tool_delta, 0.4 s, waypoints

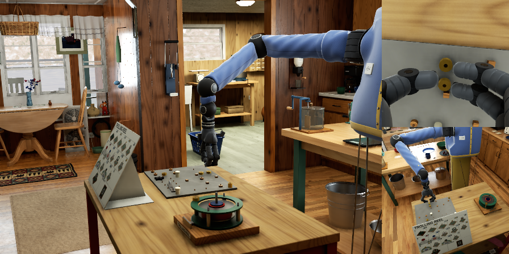R 66 504 1926, -2 100 3, 34 3 -94, 17, tips 0 -21 158, 15 19 160, -15 19 160. Base. Camera 1396, 0 17 99, 100 3 0

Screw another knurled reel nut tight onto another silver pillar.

R500498503501501498499t500500500i500501500m500500500 B500500499
